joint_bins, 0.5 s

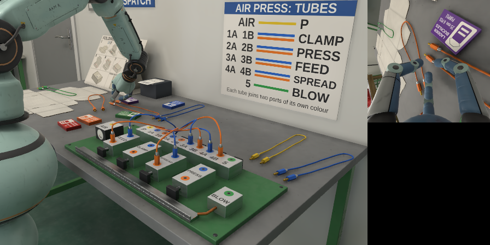R joints -6 55 83 72 45 51, 597 234 33, 16 70 -70, -17 -68 -71, 27, tips 0 -22 147, 19 11 147, -19 11 147. Torso joints 292. Base. Camera -382 -778 406, 78 52 -34, 55 -83 0

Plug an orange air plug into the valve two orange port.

124 147 100 113 142 133 49 128 128 128 128 128 128 128 128 128 128 128 128 128
